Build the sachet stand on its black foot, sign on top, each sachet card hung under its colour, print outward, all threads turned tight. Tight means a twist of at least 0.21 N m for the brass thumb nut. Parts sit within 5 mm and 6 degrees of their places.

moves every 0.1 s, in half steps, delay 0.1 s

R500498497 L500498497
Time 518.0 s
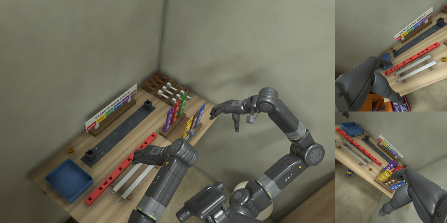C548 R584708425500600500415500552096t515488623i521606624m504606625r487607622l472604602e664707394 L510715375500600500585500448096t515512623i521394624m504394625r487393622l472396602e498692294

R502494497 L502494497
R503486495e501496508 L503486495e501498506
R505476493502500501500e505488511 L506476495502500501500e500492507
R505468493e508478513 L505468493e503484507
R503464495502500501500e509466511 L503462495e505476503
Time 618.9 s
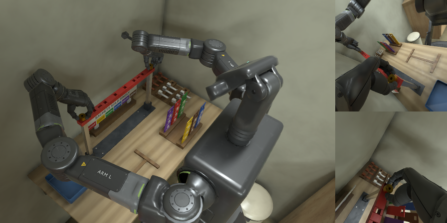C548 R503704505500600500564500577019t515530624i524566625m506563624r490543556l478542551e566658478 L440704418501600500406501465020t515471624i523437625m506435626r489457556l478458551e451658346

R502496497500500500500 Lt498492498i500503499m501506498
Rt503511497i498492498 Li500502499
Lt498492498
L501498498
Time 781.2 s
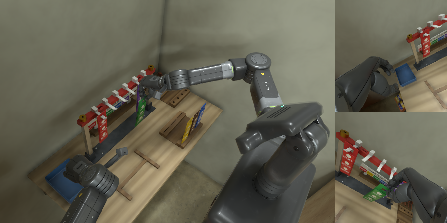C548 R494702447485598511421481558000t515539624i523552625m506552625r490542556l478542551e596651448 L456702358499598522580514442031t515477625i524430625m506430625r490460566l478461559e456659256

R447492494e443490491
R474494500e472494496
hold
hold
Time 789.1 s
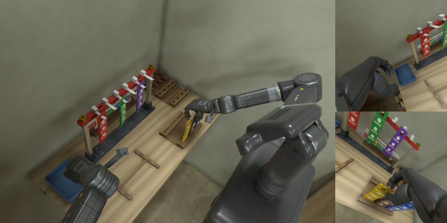C548 R555734451491599508421488560014t515532625i524561626m507561625r490540566l479539559e651656431 L456702358499598522580514442031t515477625i524430625m506430625r490460566l478461559e456660255

Rt500505500i500494500m500495500
Rt500505500i500494500m500495500
Rt500505500i500494500m500495500
Rt500505500m500495500
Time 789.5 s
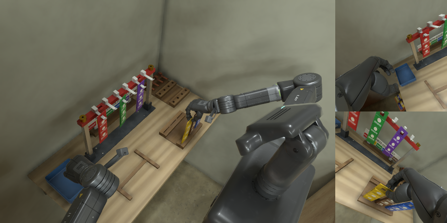C548 R555734451491599508421488560001t515538625i524554626m507555625r490540566l479539559e651656431 L456702358499598522580514442031t515477625i524430625m506430625r490460566l478461559e456660255

Rt500504499i499497499m499499499
Rt501509496i498495497m499497497r500500498l500500498
Rt501514494i498493496m499495496r500500497
Rt501514494m500494497l501500497
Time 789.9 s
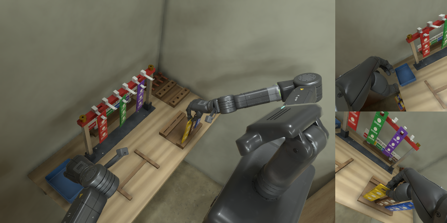C548 R555734451491599508421488560000t515539624i524552626m506553625r490540565l479539558e651656431 L456702358499598522580514442031t515477625i524430625m506430625r490460566l478461559e456660255

Ri498492497r500500497
R498486499r500500497l501501497
R498462499
R485444496r500500497l500500498
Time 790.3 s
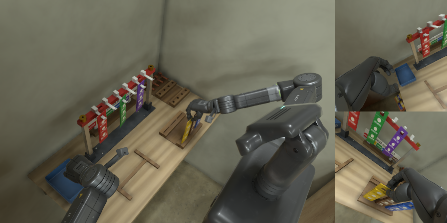C548 R555733451491599508421488560000t515540624i523552625m507553625r490540562l479540555e652656430 L456702358499598522580514442031t515477625i524430625m506430625r490460566l478461559e456660255

R459438488l500500498
R429444477502498501500r500501497l500500498
R405454471
R395462468500500503500
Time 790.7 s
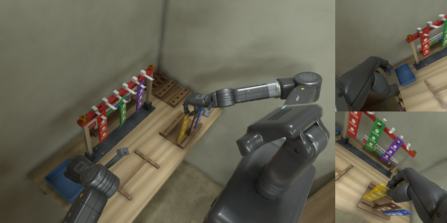C548 R546721448490599509421487559000t515540624i523552625m507553625r490540559l479540553e644656436 L456702358499598522580514442031t515477625i524430625m506430625r490460566l478461559e456660255

R391466467502500504500r500501498l500501499
R391466467
R391464467502500504500e380498536
R392464466502500504500e378494526
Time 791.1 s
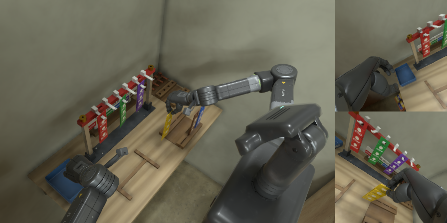C548 R524714443489599509421485559000t515540624i523552625m507553625r490541557l478541552e621657446 L456702358499598522580514442031t515477625i524430625m506430625r490460566l478461559e456660255

R395466465503500502500r499501499l500501499e384492518
R394464467503498502500e386488509
R394464467502498504500
R394464467502500504500
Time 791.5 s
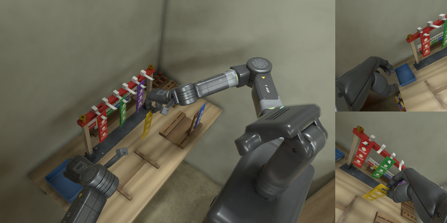C548 R499707436486598511421483558000t515540624i523552625m507553625r490542556l478542551e598655448 L456702358499598522580514442031t515477625i524430625m506430625r490460566l478461559e456660255

R396466467502500504500
R405470479
R418478497
R445486508e453492486
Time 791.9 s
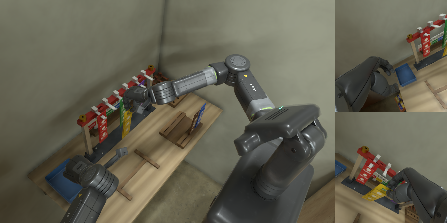C548 R480702432485598511421481558000t515540624i523552625m507553625r490542556l478542551e578654445 L455702358499598522580514442031t515477625i524430625m506430625r490460566l478461559e456660255

R475494509e478492493
hold
R503498500500500503500
R504496498
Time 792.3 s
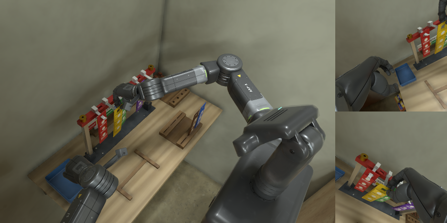C548 R475701434485598512421481558000t515540624i523552625m507553625r490542556l478542551e576653444 L456702358499598522580514442031t515477625i524430625m506430625r490460566l478461559e456661255

hold
R500498500t502512496i499493498r500501500
R493500505503500500500t502510497i499494498m499496498
R487502507504502498500t501508497i499495498
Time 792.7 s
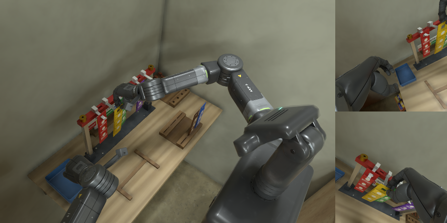C548 R475701434484598512421480558000t515540624i524552626m507553625r490543556l478542551e575653444 L455702358499598522580514442031t515477625i524430625m506430625r490460566l478461559e456661255

R484504510t501508498m499497499
R483506512t501507498i499497499
R484506513500504500500l500500501
R484506513500506500500t501506498m500497499r500500501
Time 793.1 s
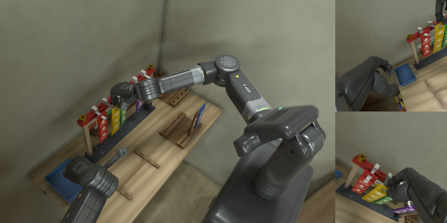C548 R471702436485598513422480559000t515539624i524552626m506553625r490543556l478542551e572654443 L455702358499598522580514442031t515477625i524430625m506430625r490460566l478461559e456661255

R484504513502508501500l501499501
R484504510502506501500m500498499r500499501l501499501
R489502507r500499501
hold
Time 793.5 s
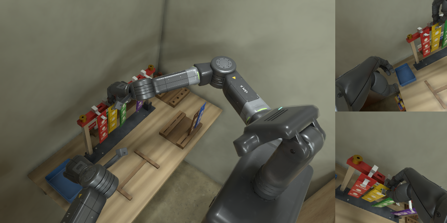C548 R468704439486598515424480562000t515539624i524552626m506553625r490542557l478541552e569655442 L455702358499598522580514442031t515477625i524430625m506430625r490460566l478461559e456661255

Rr500500501l500500501
hold
hold
hold
